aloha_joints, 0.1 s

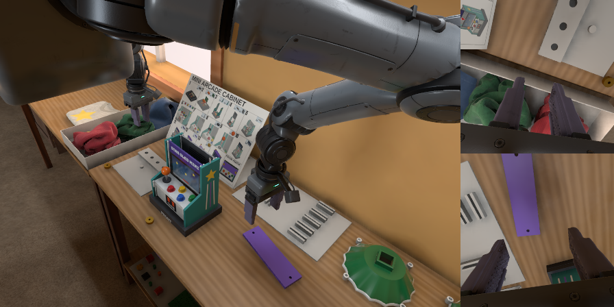R joints 78 50 -124 116 -52 -25 67, 310 -257 174, 0 0 -100, -99 13 0, 76. L joints 75 62 -125 105 -44 -18 -133, 334 372 141, 0 0 -100, -99 -17 0, 33. Torso joints 709. Base. Camera -122 -534 728, 58 55 -60, 71 -70 6
[1.308, 1.088, -2.177, 1.826, -0.769, -0.313, -2.326, 0.36, 1.353, 0.880, -2.168, 2.033, -0.910, -0.442, 1.176, 0.81, 0.709, 0.000, 0.000, 0.000]

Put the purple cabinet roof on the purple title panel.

[1.308, 1.087, -2.177, 1.824, -0.768, -0.313, -2.326, 0.36, 1.272, 0.958, -2.152, 1.922, -0.818, -0.423, 1.009, 0.81, 0.710, 0.000, 0.000, 0.000]
